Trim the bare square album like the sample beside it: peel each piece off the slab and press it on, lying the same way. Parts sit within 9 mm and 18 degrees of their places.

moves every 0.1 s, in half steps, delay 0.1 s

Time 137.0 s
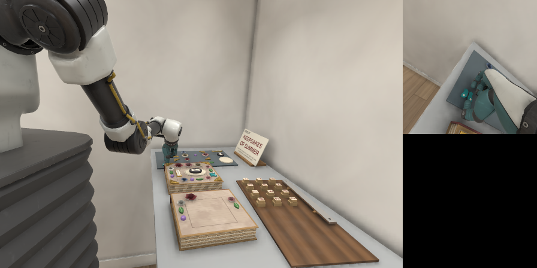C514 R462600493500600500476500597019t517523606i517571607m506544574r490540566l478539559e450541394

hold
hold
hold
Rt500505500i500495500
hold
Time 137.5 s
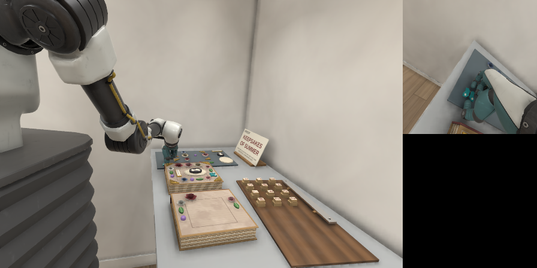C514 R462601493500600500476500597019t517523606i517571607m506544574r490540566l478539559e450541394

hold
Ri501495500
hold
Rt500497500i500500501
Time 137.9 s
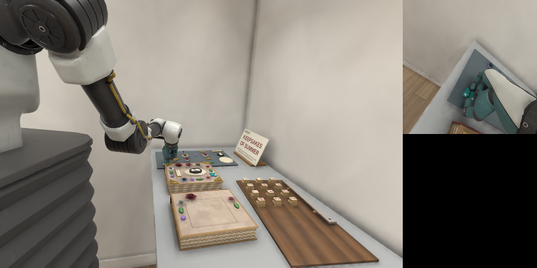C514 R462601493500600500476500597012t517528606i518565608m506544574r490540566l478539559e450541394

R498498498500498500500t501502499i501496498m500500499r500500499l501500499
Rt501510496i502489494m500500497r500500497l501501498
Rt501511496l501500497
Rt501514495i502487494m500500497r500500497
Rt501514494i502486494m500500497r500500497l500500498
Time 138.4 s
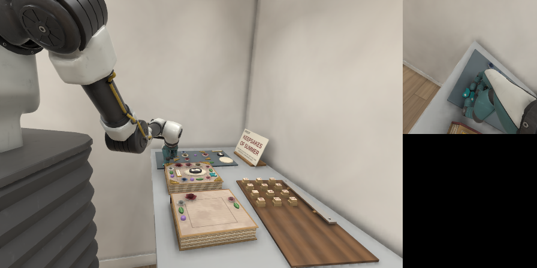C514 R462601493500600500475500597011t517528606i518564607m506544572r490540564l479539557e450540394

Rt501515493i502485493m500500497r500500497l500500498
Rm500500497r500500497l500501498
Rm500500497r500500497l501501498
Rt501514494i503486493m500500497l501501498
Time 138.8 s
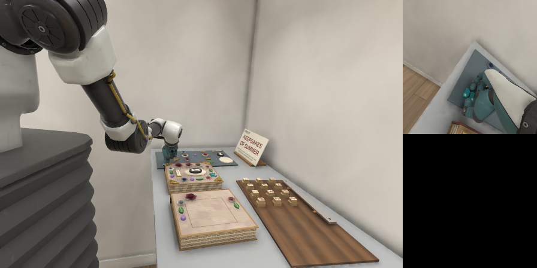C514 R462601493500600500475500597011t517528607i517565608m506544569r490540560l479539555e450540395

Rt501513494m500500497r500501498l500501498
R498494498i502487494m500500497
R498490498t501512495l500501498
R498486498i502488494m500501498r499501499l500501499
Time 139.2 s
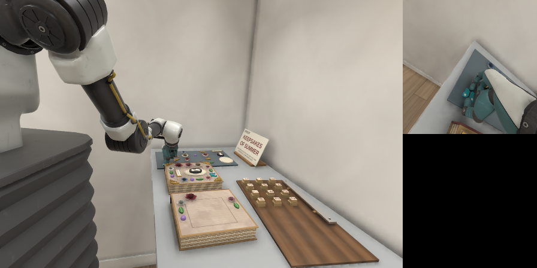C514 R462601493500600500476500597011t518528607i517564608m506544564r490541558l479541552e450541394

R498480498t500511494l500501499
R498468498t500511495i502489495r500501499
R498452498t500510495r500501499
R506448492500496500500
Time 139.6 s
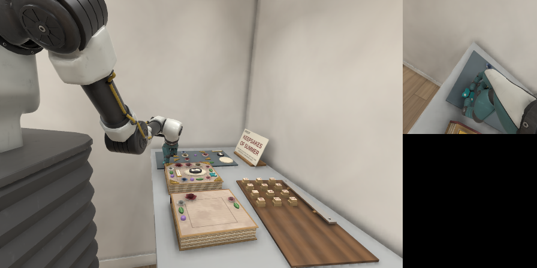C514 R462596493500600500476500597012t518528607i518564608m506545563r490542557l478542551e450541394

R519450481500490500500i502490495r500502499
R542456460500478498500
R562464442500468500500t500509495
R573472427500462500500
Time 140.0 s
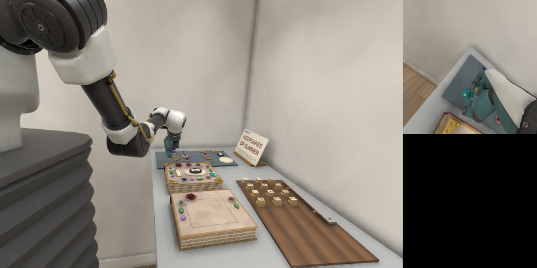C514 R468587488501600500466500594012t518528607i518564608m506545563r490543556l478542551e457544389

R577480417500458500500
R577488411500458500500
R576494407498458500500
R576496403498456502500
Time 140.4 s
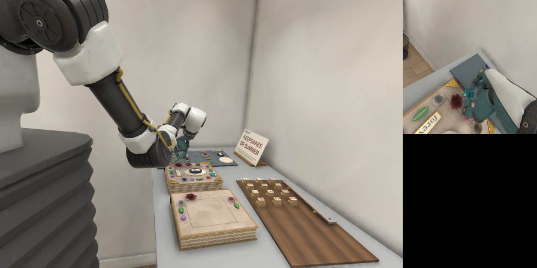C514 R482585474501600501444500583012t518528607i518564608m506545563r490543556l478542551e471546381

R574498397500456502500
R572498393500456502500
R572498387500456500500
R571496385500456500500
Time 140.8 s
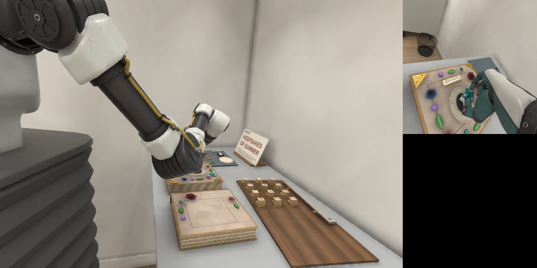C514 R497585454500600501422500562012t518528607i518564608m506545563r490543556l478542551e490544367

R567496383498456500500
R565496383498454500500
R563498383498456502500
R563498381498456502500
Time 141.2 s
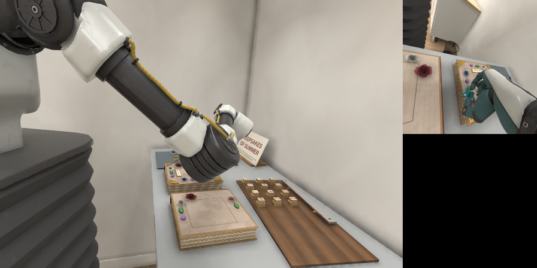C514 R511584431501600501406500535012t518528607i518564608m506545563r490543556l478542551e506535351

R559496384500456500500
R555496384500456500500
R552496390500458500500
R548498396498460500500
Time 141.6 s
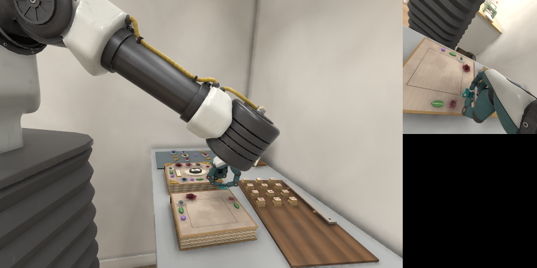C514 R524584404500600501400500501012t518528607i518564608m506545563r490543556l478542551e520516335

R540498410498464500500
R527502435498472500500
R516504459498482500500
R505506482
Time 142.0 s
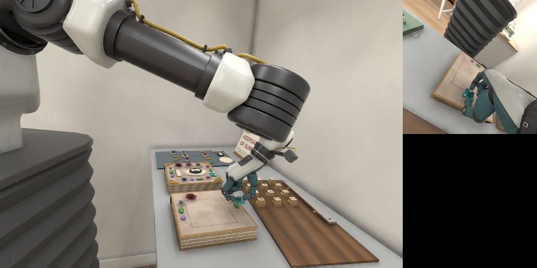C514 R532585389500600501402500479012t518528607i518564608m506545563r490543556l478542551e524508331

R502506494500498500500
R498506498
R498504500
hold
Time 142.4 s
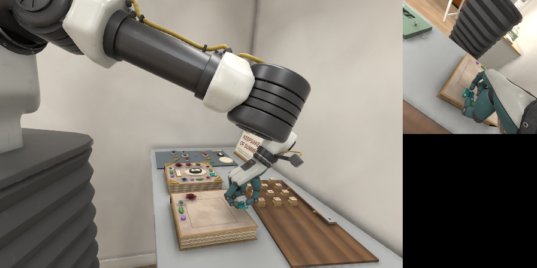C514 R533587387499600501403499476012t518528607i518564608m506545563r490543556l478542551e523509331

hold
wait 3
R496496500
R496496502
hold
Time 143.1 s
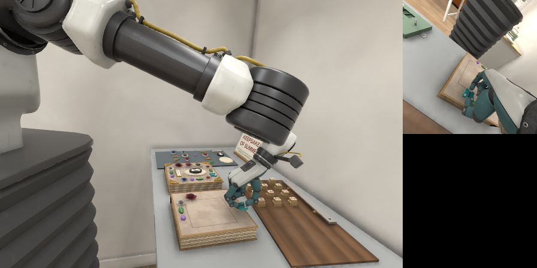C514 R533587387499600501403499476012t518528607i518564608m506545563r490543556l478542551e523510331

hold
hold
R498506498500498498500
R498516496
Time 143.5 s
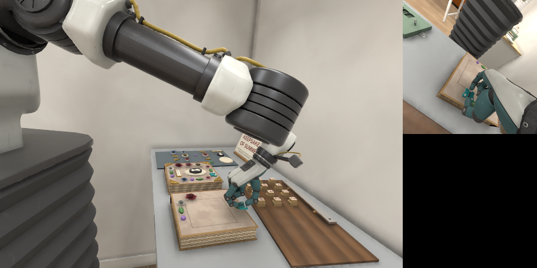C514 R533588387500600500403500476012t518528607i518564608m506545563r490543556l478542551e523510331

R496522496
R498520498
R498518498
R498514500
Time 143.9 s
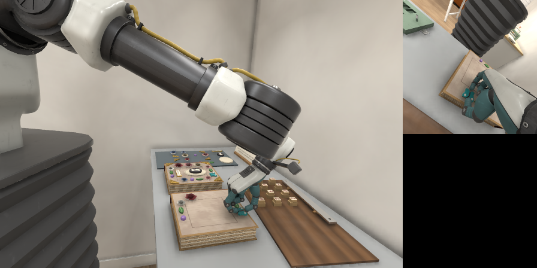C514 R533592386500600500403500475012t518528607i518564608m506545563r490543556l478542551e521515331

R496510500
R496510500
R496510500498500500500t500511495i501488495
Rt501512495i502487495
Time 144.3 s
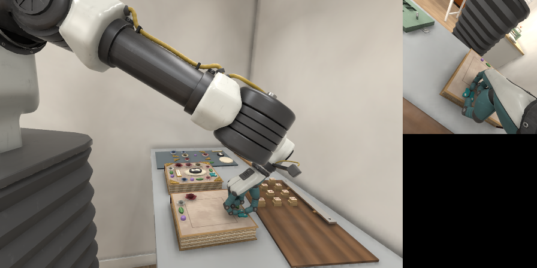C514 R533593386500600501403500475012t518528606i518565607m506545563r490543556l478542551e520517332

Rt501514494i502485494
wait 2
R496504500t501508497i502492497
R496500500t501500500i501500500
R496496500t500498500i500501500
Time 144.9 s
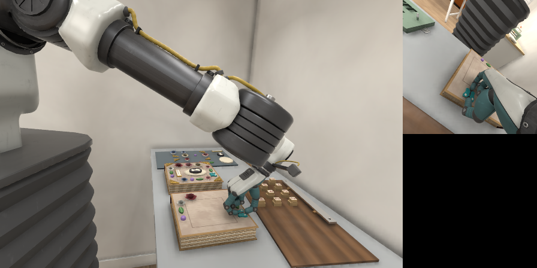C514 R533593386500600500403500475012t517528606i518565608m506545563r490543556l478542551e519518332

R496488500t500499500
R498470500t499497500i499503500
R498450498t499492501i499509500m500499504r500499502l500499501
R498438498t499492501m500498507r500498506l500500503
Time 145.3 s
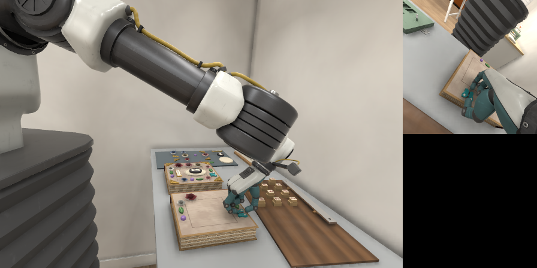C514 R533591386500600500403500475014t517527606i518566607m506545563r490543556l478542551e521515331

R496434498502500500500t499494500m500498508r500498504l500499504
R496450500m500500506r500497504l501498506
R496470500m500501504r500498504
R496486500m500501503l500499502
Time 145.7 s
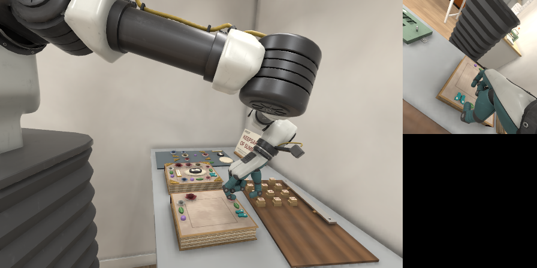C514 R533580386501600500403501475025t516519607i517574607m506543571r490541561l478541555e527497331

Rl500500502
Rr500500502
hold
hold
Rr500501501
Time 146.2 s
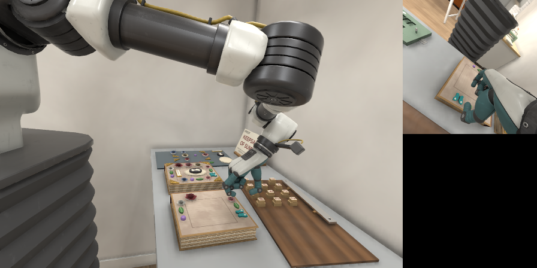C514 R533579386500600501403500475026t516518606i517575607m506544574r490540565l479540559e527495331

hold
R498496498
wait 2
R498498498
hold
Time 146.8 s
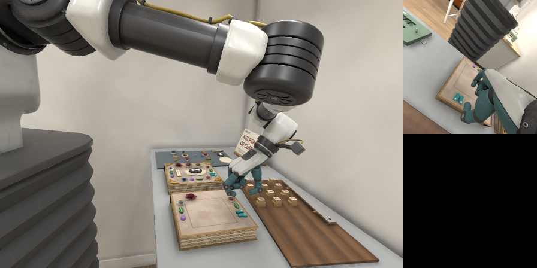C514 R533579386500600501403500475026t516518606i517574607m506544574r490540566l479540559e527495331

hold
B502501499
B508504496
B516508491
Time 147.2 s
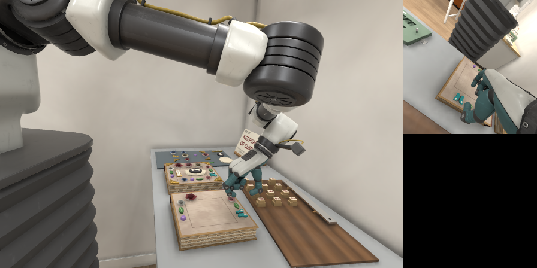C514 R533579386500600501403500475026t516518606i517574607m506544574r490540566l479540559e527495332

B525512486
B533515482
B540518478
B546521475
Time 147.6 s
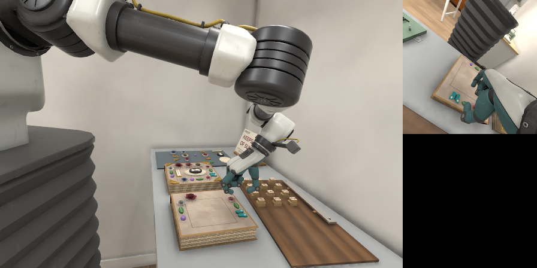C514 R531579391500600501402500479026t516518606i517575607m506544574r490540566l479540559e523496337

B550523473
B551524472
B551523472
B551523472
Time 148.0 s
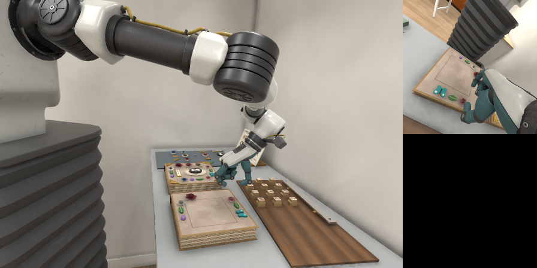C514 R528579402500600501401500486026t516518606i517575607m506544574r490540566l479540559e516495348

B548522474
B545521476
B538517479
B531514483
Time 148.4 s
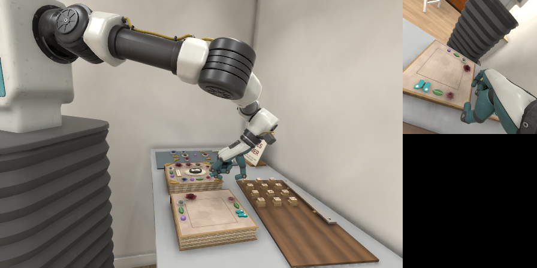C514 R526579414500600500400500494026t516518606i517575607m506544574r490540566l479540559e510495361

B523511487
B514507492
R496494494 B505502497
hold
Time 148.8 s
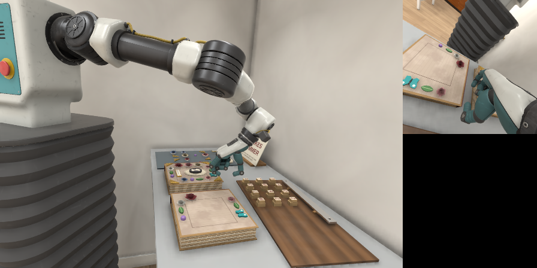C514 R525579420500600500400500498026t516518606i517575607m506544574r490540566l479540559e507495367

hold
hold
hold
hold
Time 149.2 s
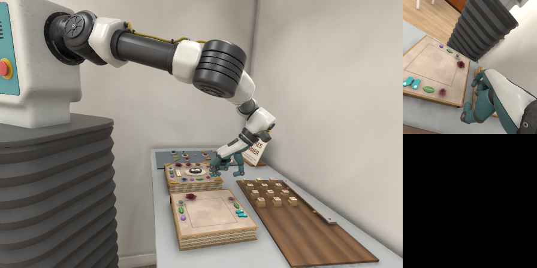C514 R525579419500600501400500498026t516518606i517575607m506544574r490540566l479540559e507495367

hold
hold
hold
R492496512500504500500
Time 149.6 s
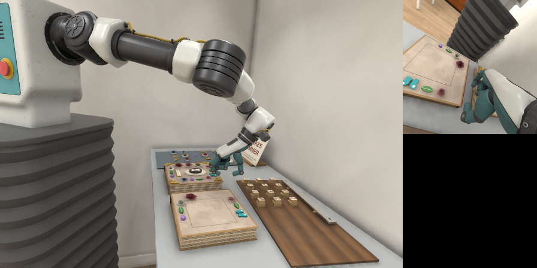C514 R525579419500600500400500498026t516518606i517575607m506544574r490540566l479540559e507495367

R483498533500508500500
R470502563500516500500
R462504590500522500500
R454506614500528500500
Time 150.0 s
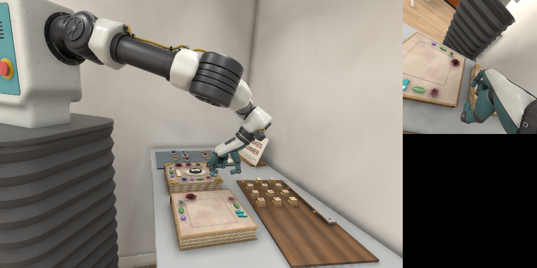C514 R523580425500600500400500504026t516518606i517575607m506544574r490540566l479540559e506503368

R451506624500530500500
R447508630500532498500
R449508628500532498500
R447508630500534500500
